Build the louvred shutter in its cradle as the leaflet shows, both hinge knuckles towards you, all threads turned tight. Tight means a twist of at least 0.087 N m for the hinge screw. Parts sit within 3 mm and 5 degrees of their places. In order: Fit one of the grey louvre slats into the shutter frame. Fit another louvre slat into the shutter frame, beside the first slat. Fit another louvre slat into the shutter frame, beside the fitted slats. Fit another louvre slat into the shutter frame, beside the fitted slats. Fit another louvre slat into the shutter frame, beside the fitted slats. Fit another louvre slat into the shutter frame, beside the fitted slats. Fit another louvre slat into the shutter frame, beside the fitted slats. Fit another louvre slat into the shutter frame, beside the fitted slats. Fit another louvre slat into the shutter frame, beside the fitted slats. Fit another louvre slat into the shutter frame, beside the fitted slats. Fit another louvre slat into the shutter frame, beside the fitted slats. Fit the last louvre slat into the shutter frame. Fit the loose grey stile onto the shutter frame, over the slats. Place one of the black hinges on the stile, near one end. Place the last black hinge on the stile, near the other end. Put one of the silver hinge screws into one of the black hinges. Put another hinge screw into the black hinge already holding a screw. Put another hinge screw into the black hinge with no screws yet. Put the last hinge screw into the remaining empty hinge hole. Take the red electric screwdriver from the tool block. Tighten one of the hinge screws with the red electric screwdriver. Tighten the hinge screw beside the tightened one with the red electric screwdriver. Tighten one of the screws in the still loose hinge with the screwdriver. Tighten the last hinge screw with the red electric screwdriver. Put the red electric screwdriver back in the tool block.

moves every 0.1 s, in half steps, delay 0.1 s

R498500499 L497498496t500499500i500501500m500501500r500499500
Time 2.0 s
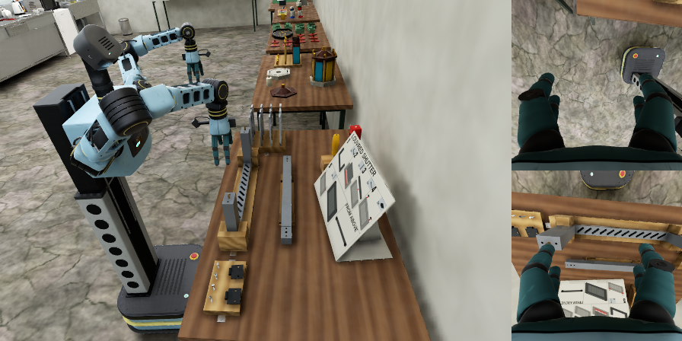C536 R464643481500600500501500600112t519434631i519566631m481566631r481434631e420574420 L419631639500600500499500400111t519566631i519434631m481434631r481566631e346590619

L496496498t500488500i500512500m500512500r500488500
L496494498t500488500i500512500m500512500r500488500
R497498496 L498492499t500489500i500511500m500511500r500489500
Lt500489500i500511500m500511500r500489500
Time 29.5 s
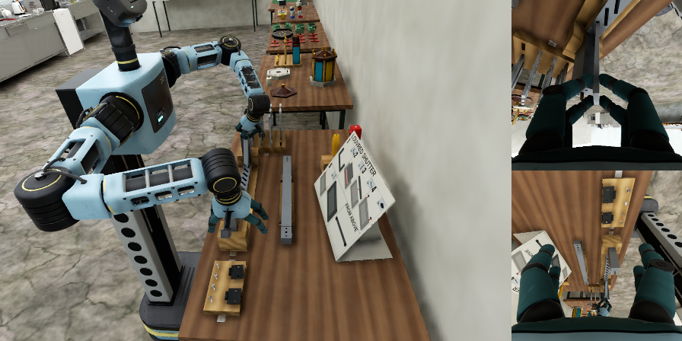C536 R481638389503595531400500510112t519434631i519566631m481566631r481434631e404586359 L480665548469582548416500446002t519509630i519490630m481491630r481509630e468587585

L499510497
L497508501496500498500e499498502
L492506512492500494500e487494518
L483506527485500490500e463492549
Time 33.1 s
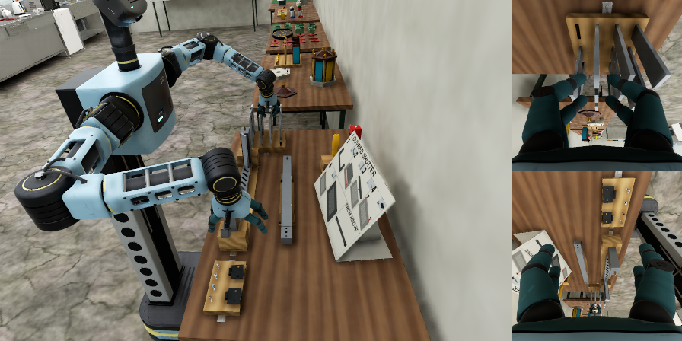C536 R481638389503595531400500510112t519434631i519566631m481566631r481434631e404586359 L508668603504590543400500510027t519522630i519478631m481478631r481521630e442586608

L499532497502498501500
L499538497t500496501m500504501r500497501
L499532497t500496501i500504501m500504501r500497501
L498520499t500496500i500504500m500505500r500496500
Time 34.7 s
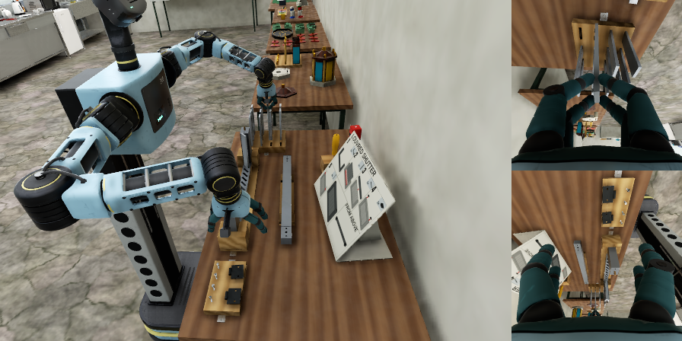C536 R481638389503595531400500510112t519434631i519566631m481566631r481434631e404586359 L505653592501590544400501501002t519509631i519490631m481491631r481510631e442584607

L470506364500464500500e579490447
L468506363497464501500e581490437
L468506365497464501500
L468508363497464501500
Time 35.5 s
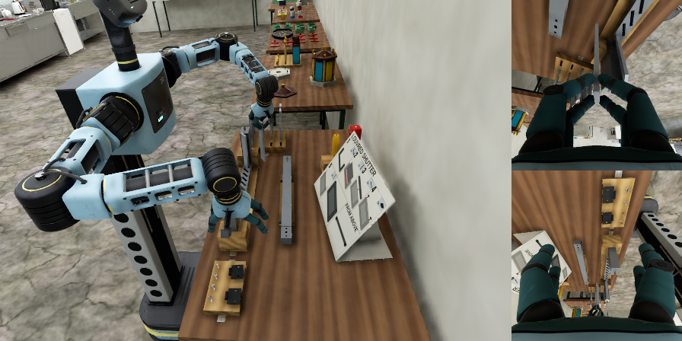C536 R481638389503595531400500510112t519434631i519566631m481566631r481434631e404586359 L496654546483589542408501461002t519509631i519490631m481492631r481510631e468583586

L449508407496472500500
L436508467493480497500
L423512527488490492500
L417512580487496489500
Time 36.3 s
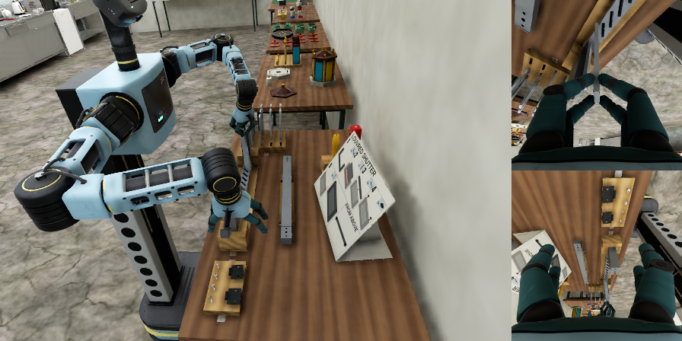C536 R481638389503595531400500510112t519434631i519566631m481566631r481434631e404586359 L475657543483594529416502446002t519509631i519490631m481492631r481510631e458585596

L486528529
L503526508
hold
hold
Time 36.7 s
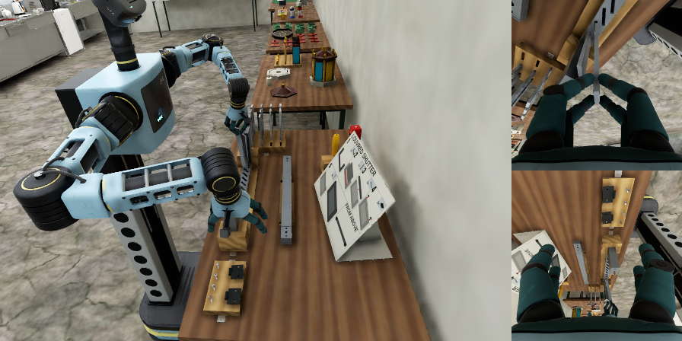C536 R481638389503595531400500510112t519434631i519566631m481566631r481434631e404586359 L471661550485596526416502445002t519509631i519490631m481492631r481510631e449587603

hold
hold
hold
L499506502
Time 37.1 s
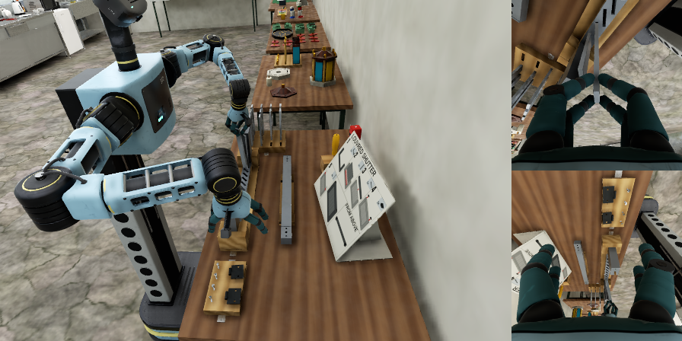C536 R481638389503595531400500510112t519434631i519566631m481566631r481434631e404586359 L471662550485595526416502445002t519509631i519490631m481492631r481510631e450587603

L499512502
L499516502
L497514501
hold
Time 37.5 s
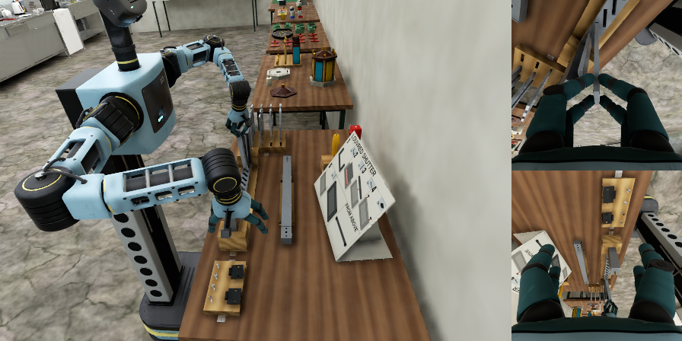C536 R481638389503595531400500510112t519434631i519566631m481566631r481434631e404586359 L471663550485595526416502445002t519509631i519490631m481492631r481510631e450588603

hold
hold
L500500500
L500502500
L499504502e503496499
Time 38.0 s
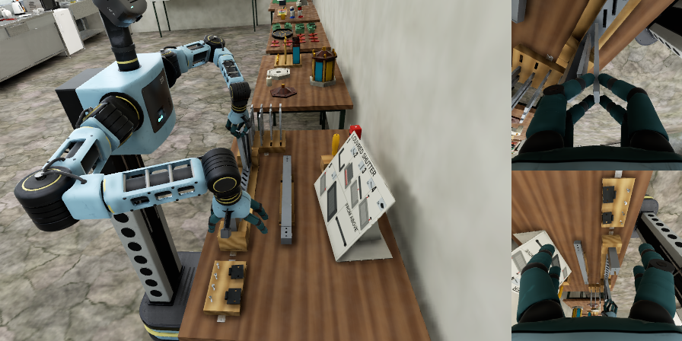C536 R481638389503595531400500510112t519434631i519566631m481566631r481434631e404586359 L471665550485595526416502445002t519509631i519490631m481492631r481510631e450588603

L496506503e504496497
L496508505
L496508505
L499508502504500502500
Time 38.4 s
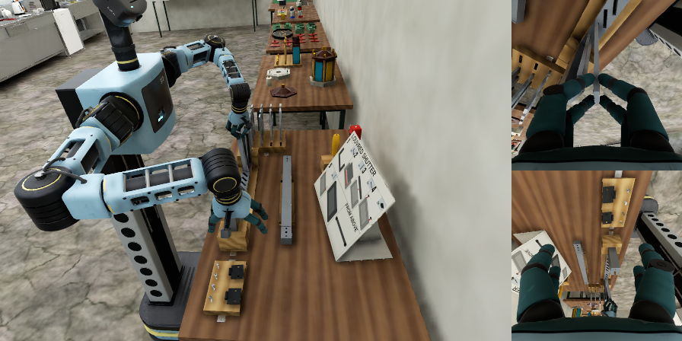C536 R481638389503595531400500510112t519434631i519566631m481566631r481434631e404586359 L471666551485595526416502445002t519509631i519490631m481492631r481510631e450588603

L505508494506500505500
L518510477514500511500
L527512466519500516500
L524508469516500512500
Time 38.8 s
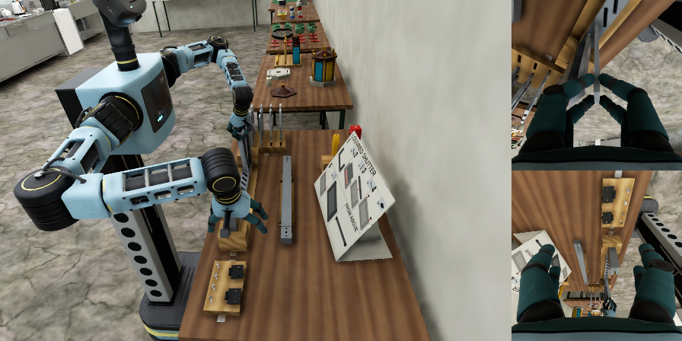C536 R481638389503595531400500510112t519434631i519566631m481566631r481434631e404586359 L473667549482593531416501446002t518509631i519491630m481491631r481510631e454588600

hold
hold
L496500503
hold
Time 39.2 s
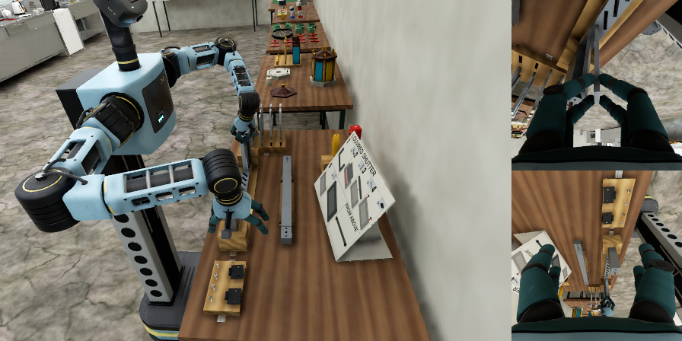C536 R482639389503595531400500510112t519434631i519566631m481566631r481434631e404586359 L475668546477590536416501446002t518509631i519491630m481491631r481510631e462589592

L499500502500498500500
hold
L501502498t500494498i500509496m500510495r500490496
L500504496502500501500t500499500i500499500m500501500r500501500
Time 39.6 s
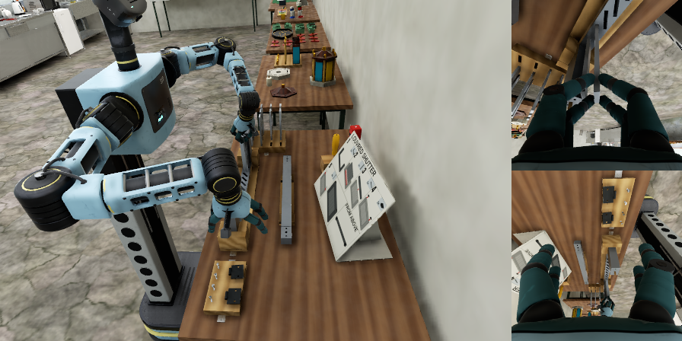C536 R481638389503595531400500510112t519434631i519566631m481566631r481434631e404586359 L475668546477590536416500446002t518509631i519491630m481491631r481510631e463589592

L500506496t500502500i500498500m500498500r500502500
L499506497502500501500t500504500i500496500m500496500r500504500
L498490499t500510499i500490500m500488499r500510500
L497462501t500511500i500490500m500488499r500510500
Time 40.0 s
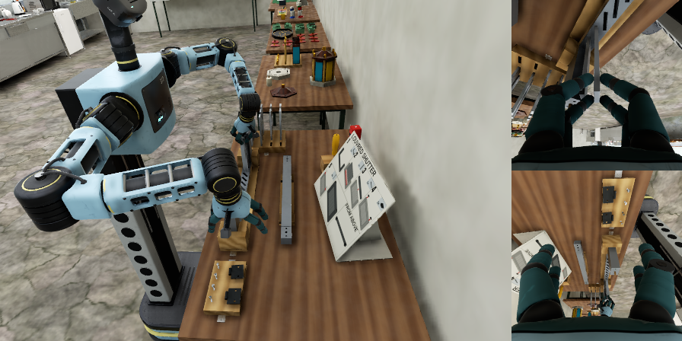C536 R481638389503595531400500510112t519434631i519566631m481566631r481434631e404586359 L476669545477590537416500446009t518513631i519487631m481488632r481513631e464590591

L502438514500504500500t500508500i500493500m500492499r500507500
L510430538500510500500t500503500m500497500
L522446570500520500500e456470541
L530470594502532501500
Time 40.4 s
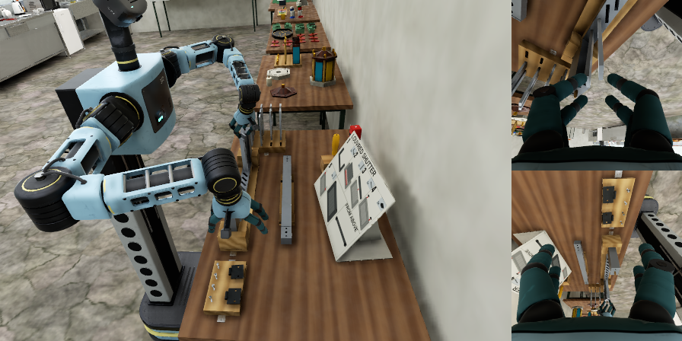C536 R481638389503595531400500510112t519434631i519566631m481566631r481434631e404586359 L477659548478590538414501449026t518522631i519479631m481478631r481521631e461587594

L536492610502540501500
L537502618502544501500
L538504620502544501500
L538504620502544501500
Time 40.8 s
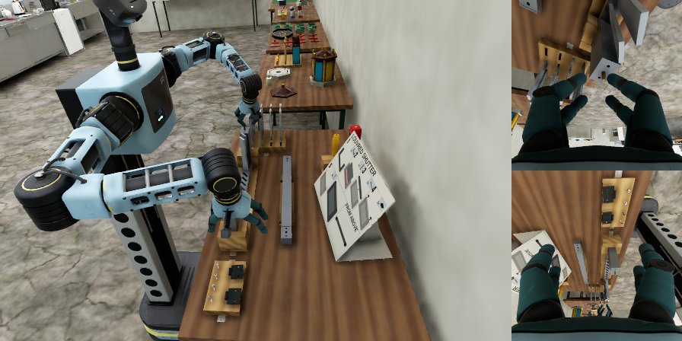C536 R481638389503595531400500510112t519434631i519566631m481566631r481434631e404586359 L483657566487590541405500469026t518522631i519479631m481478631r481522631e451584602

L540504619503544499500
L540506619501544498500
L537516618503542499500
L531532615503536499500
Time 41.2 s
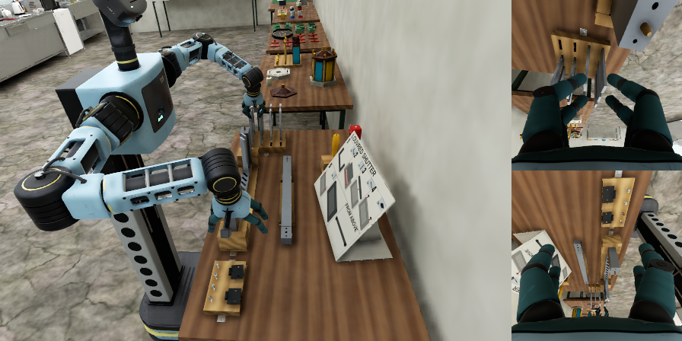C536 R481638389503595531400500510112t519434631i519566631m481566631r481434631e404586359 L491658586497590543400500494026t518522631i519479631m481478631r481522631e438586609

L524548598503528499500
L515554574
L507546546
L502526523
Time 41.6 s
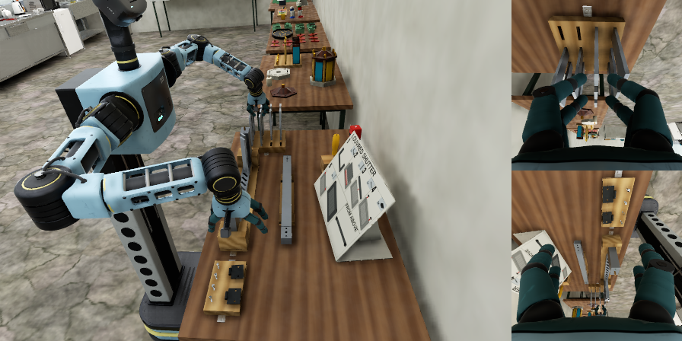C536 R481638389503595531400500510112t519434631i519566631m481566631r481434631e404586359 L495666602504590544400500509026t518522631i519479631m481478631r481522631e430588612

L500510509
hold
hold
hold
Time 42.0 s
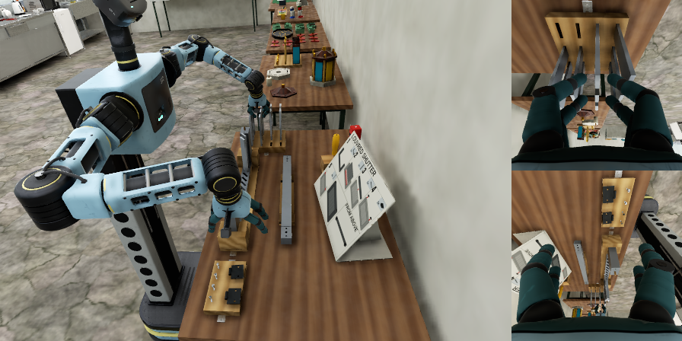C536 R481638389503595531400500510112t519434631i519566631m481566631r481434631e404586359 L495668604504590544400500509026t518522631i519479631m481478631r481522631e430588612

hold
hold
hold
hold
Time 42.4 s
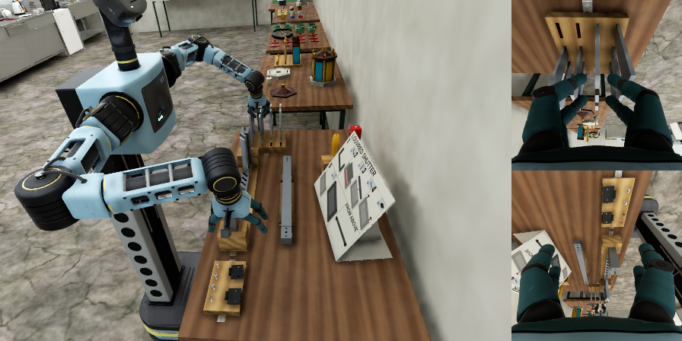C536 R481638389503595531400500510112t519434631i519566631m481566631r481434631e404586359 L495668604504590544400500509026t518522631i519479631m481478631r481522631e430588612

hold
hold
hold
hold
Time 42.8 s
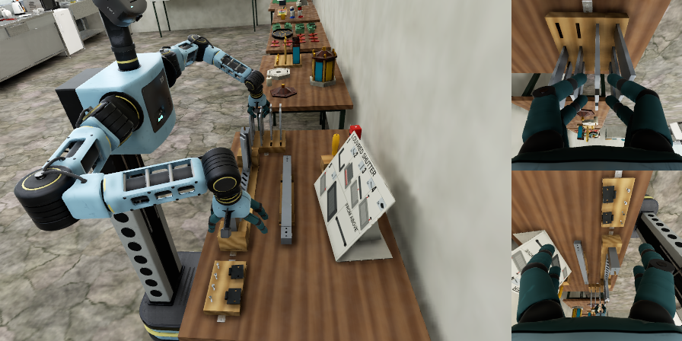C536 R481638389503595531400500510112t519434631i519566631m481566631r481434631e404586359 L495668604504590544400500509026t518522631i519479631m481478631r481522631e430588612

L498516499t500495500i500504500m500505500r500495500
L498530499
L498538499i500504500m500506500r500495500
L498530499t500495500i500504500m500506500r500495500
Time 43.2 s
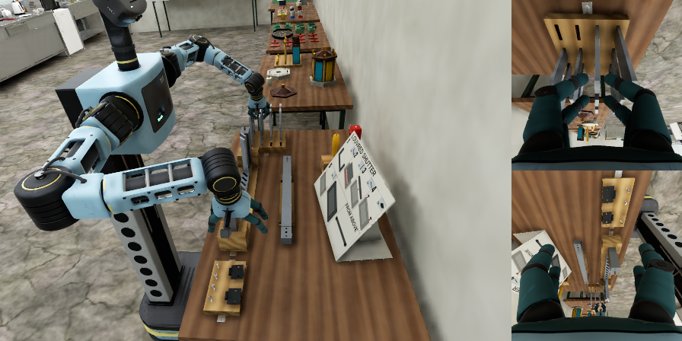C536 R481638389503595531400500510112t519434631i519566631m481566631r481434631e404586359 L495671604504590544400500509019t518518631i519482631m481482631r481518631e431589611

L497520501i500504500m500505500r500495500
L497510501t500495500i500504500m500506500r500495500
Lt500495500i500504500m500506500r500495500
L498496499t500495500i500504500m500506500r500495500
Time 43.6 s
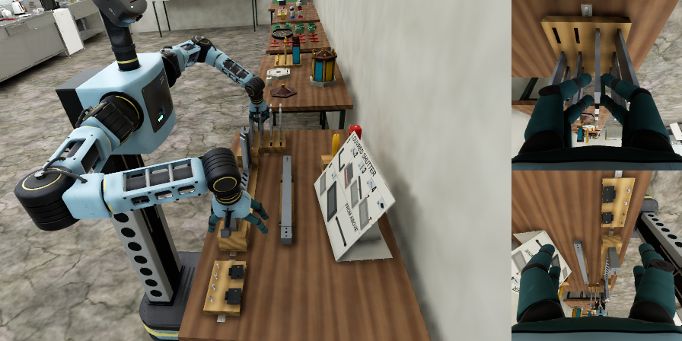C536 R481638389503595531400500510112t519434631i519566631m481566631r481434631e404586359 L495675604504590544400500509010t518512631i519486631m481488631r481512631e433589611

L498470499t500495500i500504500m500503500r500495500
L498440499t500501500i500504500m500501499r500501500
L499406497t500497499i500503499m500506497r500496498
L500388491t500492497i500510496m500514494r500489495
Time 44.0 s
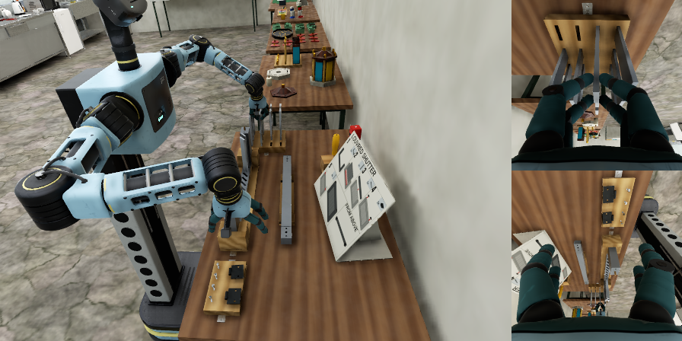C536 R482638389503595531400500510112t519434631i519566631m481566631r481434631e404586359 L496669604504590544400500509005t518511632i519489631m481489632r481511632e431589611

L505400467500494500500t500487494i500515492m500519491r500481491
L511428445500490500500t500487494i500518491m500521490r500479490
L513466435501486503500
L513490435501486503500
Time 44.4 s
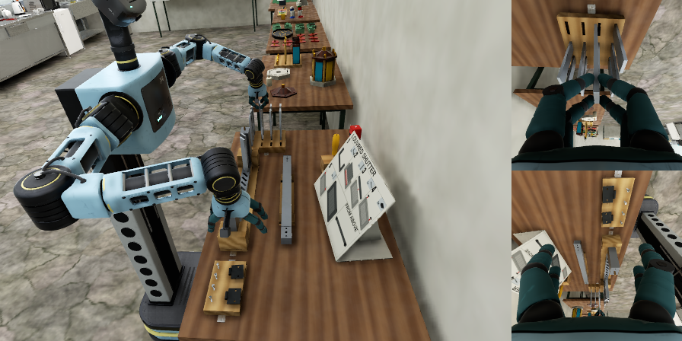C536 R481638389503595531400500510112t519434631i519566631m481566631r481434631e404586359 L497653597503590544400501505002t519508631i519490631m481491631r481510631e432587611

L511504421500482500500
Re502500501 L507508401500478500500e582488464
L497508381498472499500e591480453
L491504371500470500500
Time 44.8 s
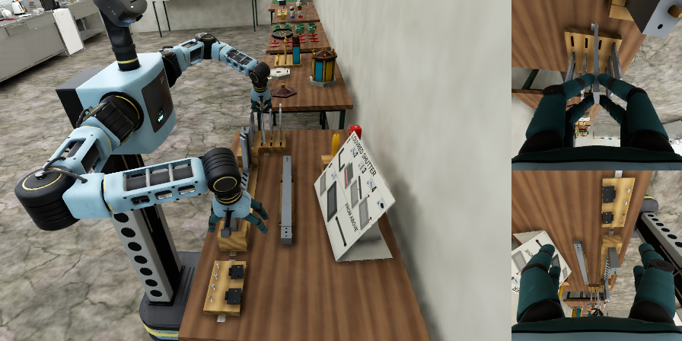C536 R481638389503595531400500510112t519434631i519566631m481566631r481434631e404586359 L499654584498590544400500495002t519508631i519490631m481491631r481510631e441586608

L484502368500470500500
L482502367500470500500
L479502368498470499500
L479502368498470499500e575502423
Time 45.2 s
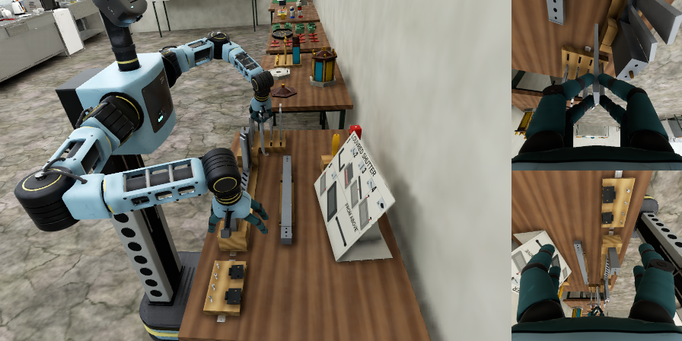C536 R481638389503595531400500510112t519434631i519566631m481566631r481434631e404586359 L496655561490589544403501477002t519508631i519490631m481491631r481510631e457584598

L479502368497470501500e570502418
L481502369497470501500e568508410
L482500367497468501500e562512408
L480502371498470499500e551514407
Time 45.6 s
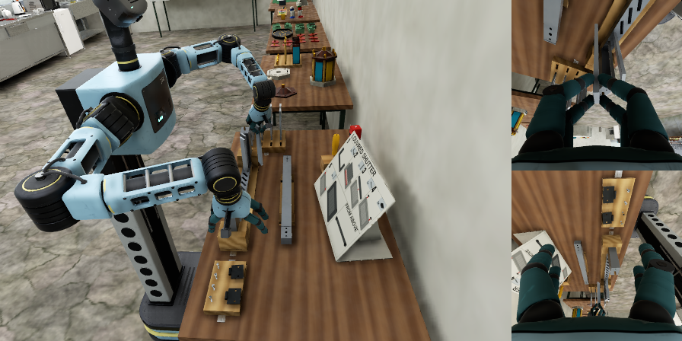C536 R481638389503595531400500510112t519434631i519566631m481566631r481434631e404585359 L493655535481589541409500458002t519508631i519490631m481491631r481510631e472585580

L471504390496474498500e536514424
L458504422496480498500
L442506481491486496500
L429508537488494492500
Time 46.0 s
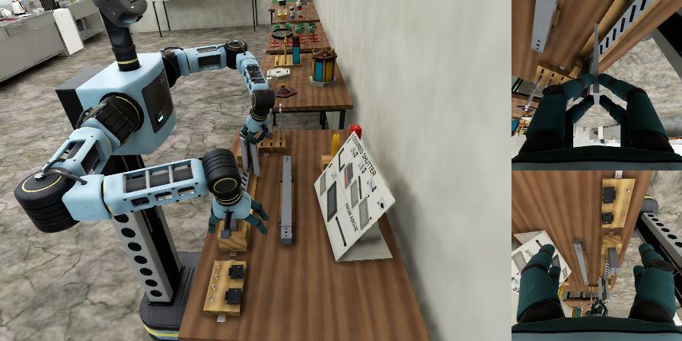C536 R482639389503595531400500510112t519434631i519566631m481566631r481434631e404586359 L488656520477590538415501448002t519508631i519490631m481491631r481510631e476587570

L422508584485498490500
L419508603486500489500
L426506602486500489500
L435508589488500492500
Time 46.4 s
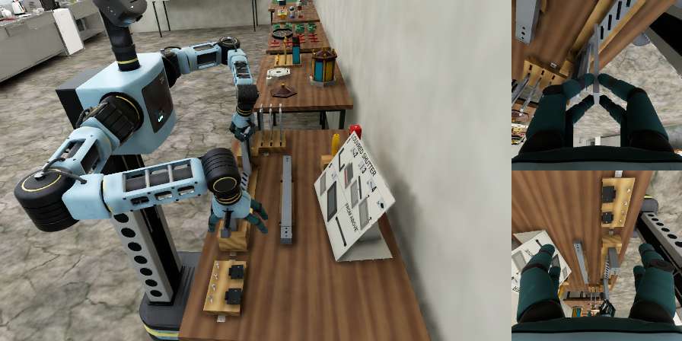C536 R481638389503595531400500510112t519434631i519566631m481566631r481434631e404586359 L475657533483594530416502446002t519508631i519490631m481491631r481510631e468587585

L461518557
L488528530496500498500
L503526508500500500500
hold
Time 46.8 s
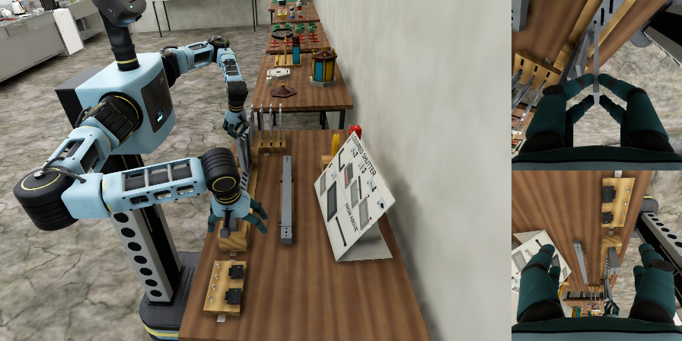C536 R481638389503595531400500510112t519434631i519566631m481566631r481434631e404586359 L470661542486596526416502446002t519508631i519490631m481491631r481510631e456589598

hold
hold
hold
hold
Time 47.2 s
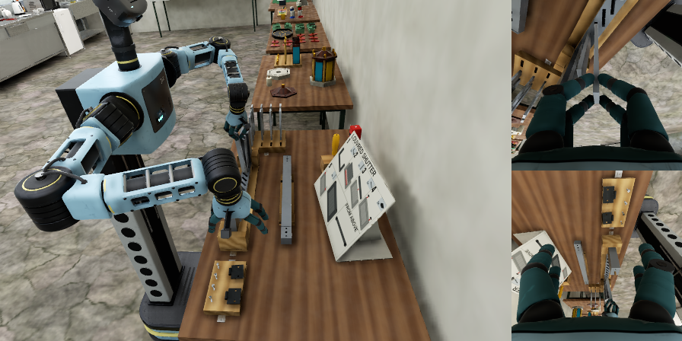C536 R481638389503595531400500510112t519434631i519566631m481566631r481434631e404586359 L470662542486595526416502446002t519508631i519490631m481491631r481510631e456589598

L501504503
L504510502
L504514502i500518490m500519490
L502512501
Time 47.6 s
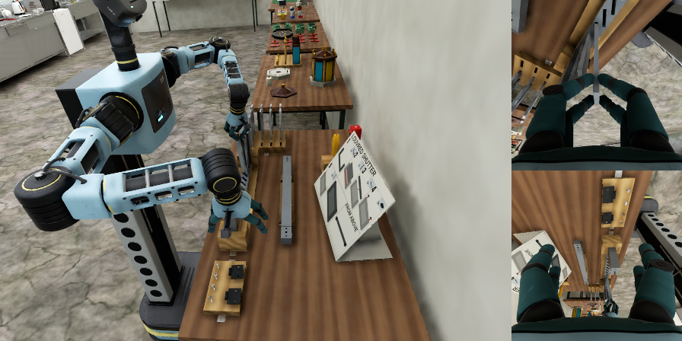C536 R481638389503595531400500510112t519434631i519566631m481566631r481434631e404586359 L471663542485595526416502446002t519508631i519490631m481491631r481510631e456589598

L499508502e503498499
Le504494497
hold
hold
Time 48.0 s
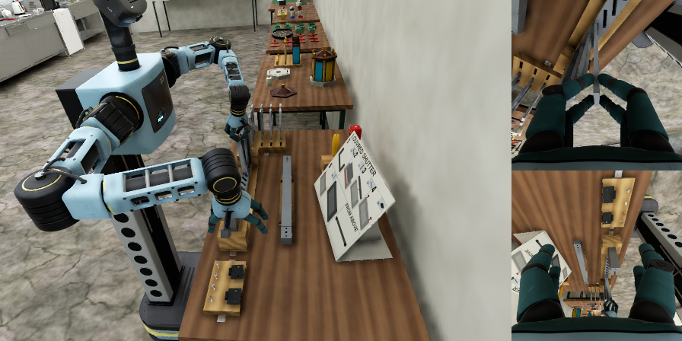C536 R481638389503595531400500510112t519434631i519566631m481566631r481434631e404586359 L471664542485595526416502446002t519508631i519490630m481491631r481510631e457589598

hold
L497500501
L497502501
L497504501
L497506501
L496508505
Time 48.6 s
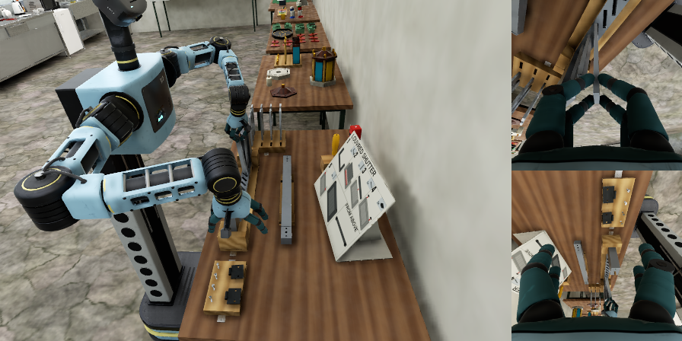C536 R481638389503595531400500510112t519434631i519566631m481566631r481434631e404586359 L471665542486595526416502446002t519508631i519490630m481491631r481510631e457589597

L496508505
L499508502504500502500
L505508494506500505500
L518510477514500511500
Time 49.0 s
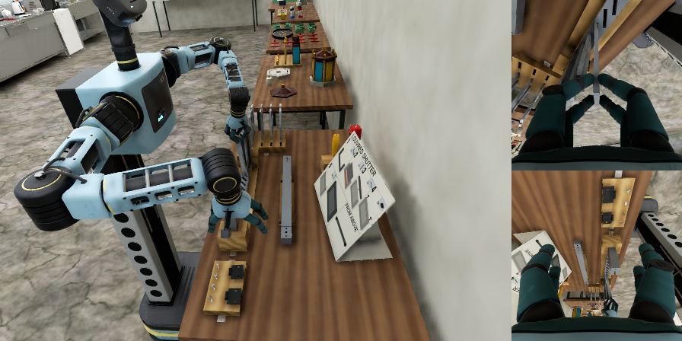C536 R481638389503595531400500510112t519434631i519566631m481566631r481434631e404586359 L471666542485595526416502446002t519508631i519490630m481491631r481510631e457589597

L525510466519500516500
L523508471516500512500
L512504484
hold
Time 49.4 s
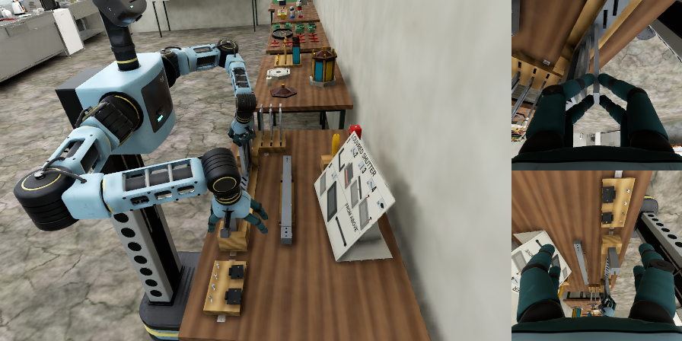C536 R481638389503595531400500510112t519434631i519566631m481566631r481434631e404586359 L474668538478591535416501446002t518508631i519490630m481491631r481509631e466591588

L496500503
hold
hold
hold
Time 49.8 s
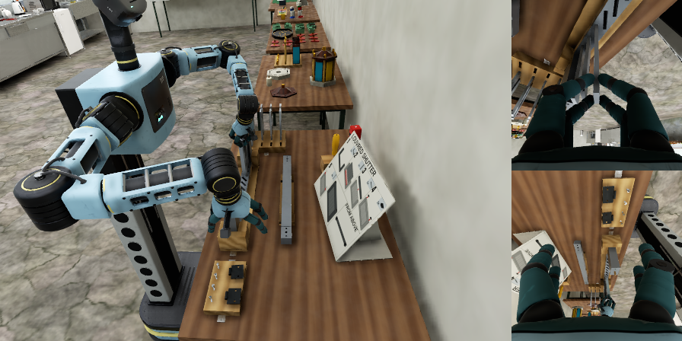C536 R481638389503595531400500510112t519434631i519566631m481566631r481434631e404586359 L474668538478591536416501446002t518508631i519490630m481491631r481509631e467591587

hold
L499502502
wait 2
L499500502
hold
